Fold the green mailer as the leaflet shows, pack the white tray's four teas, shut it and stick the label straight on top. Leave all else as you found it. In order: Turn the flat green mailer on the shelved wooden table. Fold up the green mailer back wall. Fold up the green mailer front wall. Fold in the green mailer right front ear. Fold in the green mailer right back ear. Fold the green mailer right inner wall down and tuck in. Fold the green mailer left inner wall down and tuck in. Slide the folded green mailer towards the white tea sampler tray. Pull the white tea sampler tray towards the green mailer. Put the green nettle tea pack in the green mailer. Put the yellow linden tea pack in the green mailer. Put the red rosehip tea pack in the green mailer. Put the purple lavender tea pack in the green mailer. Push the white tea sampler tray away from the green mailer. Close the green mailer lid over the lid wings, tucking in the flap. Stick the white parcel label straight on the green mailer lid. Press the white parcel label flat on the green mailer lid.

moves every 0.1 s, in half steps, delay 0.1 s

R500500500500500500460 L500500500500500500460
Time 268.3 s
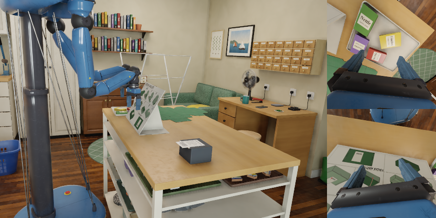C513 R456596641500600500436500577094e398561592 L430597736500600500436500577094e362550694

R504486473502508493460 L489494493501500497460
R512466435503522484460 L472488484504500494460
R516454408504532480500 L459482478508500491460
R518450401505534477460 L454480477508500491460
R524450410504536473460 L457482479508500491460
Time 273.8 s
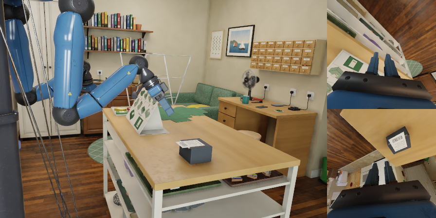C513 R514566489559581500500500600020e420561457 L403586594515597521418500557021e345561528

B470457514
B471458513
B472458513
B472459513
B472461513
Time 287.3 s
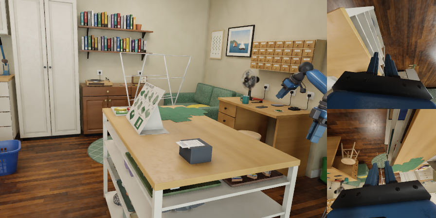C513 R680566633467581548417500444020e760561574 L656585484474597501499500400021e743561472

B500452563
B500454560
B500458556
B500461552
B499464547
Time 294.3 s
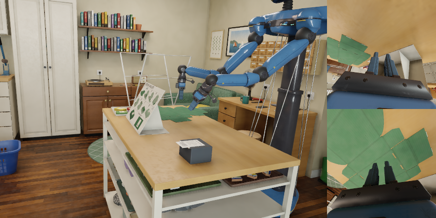C513 R540594734500600500505500400020e620539741 L549592636455585529446500416021e653531634

hold
hold
hold
B500495500
B500485500
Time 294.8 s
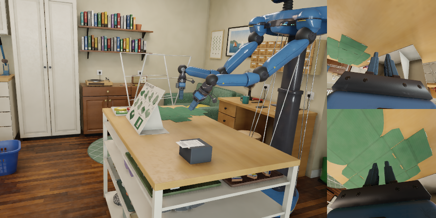C513 R540594734500600500505500400020e619539741 L549592636455584529446500416021e653531634

B500474500
B500464499
B501455498
B501449498
B500447499
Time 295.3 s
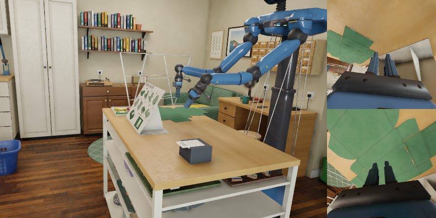C513 R532594755500600500504500400020e611539761 L540592657455584529446500416021e644531654

B500447499
B501450499
B500454499
B500460500
B500469500
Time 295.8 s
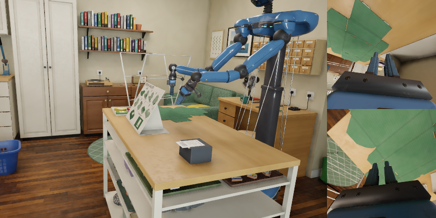C513 R521594780500600499504499400020e601539786 L530592683455585529446500416021e634531679

B500480499
B500491499
hold
hold
hold
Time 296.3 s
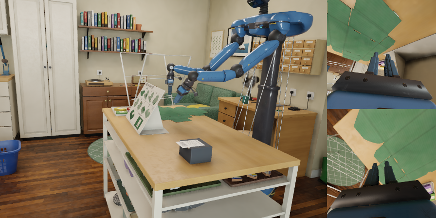C513 R520594785500600500504500400020e599539791 L528592687455584529445500416021e632531684

hold
hold
hold
hold
hold
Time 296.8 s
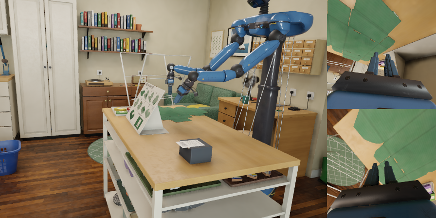C513 R519594786500600499504499400020e599539792 L527592688455585529445500416021e632531684

hold
hold
R501506502e500506500 L501506502e500506500
R499520503e500520500 L499518503e500520500
R501534502e500536500 L501534502e500536500
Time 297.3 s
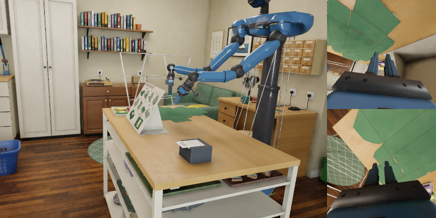C513 R520596785500600500504500400020e599541791 L528594687455584529445500416021e632533684

R500544500e500542500 L500546500e500540500
R499550498e500542500 L499552498e497538499
R499546498e500540500 L499546498e498538501
R500542500e500540500 L502542499e500540500
R501540502e500540500 L503538501e500540500
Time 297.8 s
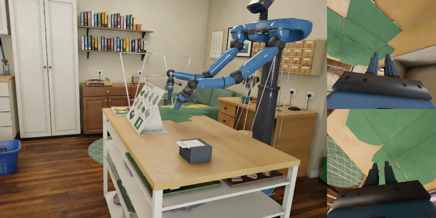C513 R519608785500600500504500400020e599550791 L527606687455584529445500416021e631541684

R503536501e500540500 L501536502e500540500
R502534499e500540500 L500536500e500540500
R500532500e500540500 L500532500e502542499
R500522500e500534500 L500522500e503538501
R500508500
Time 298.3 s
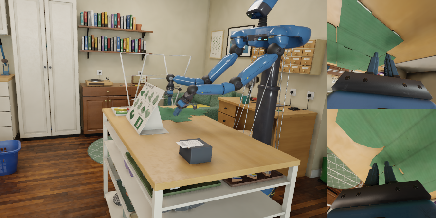C513 R520618785500600500504500400020e599563791 L528616687455584529445500416021e632555684

hold
hold
hold
hold
R501516502 L483514493501496504500
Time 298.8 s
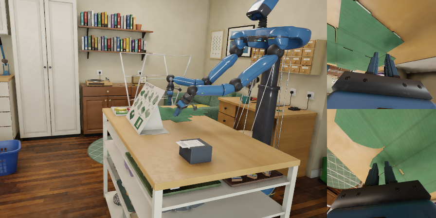C513 R520618785500600500504500400020e599563791 L528616688455584529445500416021e632555684

R503530501 L470526485504494507500
R501528502 L479526488
R500518500 L494522496
R500512500 L500518500
R502510499 L502514499
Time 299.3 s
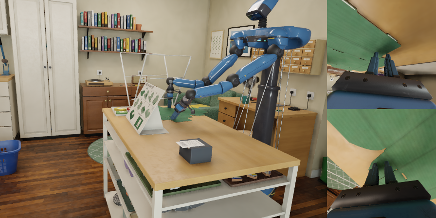C513 R520624786500600500504500400020e599564792 L523623686452582530448500415020e625546682

L502508499
R500504500
L502508499499498498500
hold
hold
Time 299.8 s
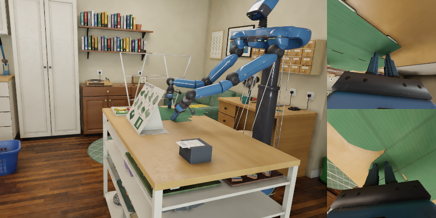C513 R520625786500600500504500400020e599564792 L523623686451582529448500414020e625545682

R501506497500496500500 L514510497499498496500
R502506493500492500500 L527512493498494494500
R506506487500490500500 L543514490495490491500
R509506482500488500500 L557514487494488489500
R508506480500486500500 L563514487494486487500
